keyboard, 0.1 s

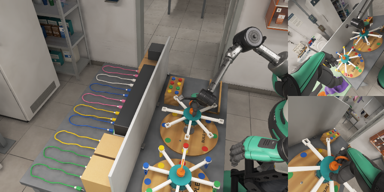R 243 857 805, 0 100 2, 4 -2 100, 42, tips 16 18 124, 21 76 126, 4 75 125, -13 75 122, -28 77 110. L 304 606 361, 0 100 0, 79 0 -61, 46, tips 15 -16 125, 21 -77 126, 4 -77 125, -12 -78 122, -28 -80 109. Base. Camera 1023, 0 68 73, 100 1 0

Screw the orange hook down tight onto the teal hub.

R> r1 q12
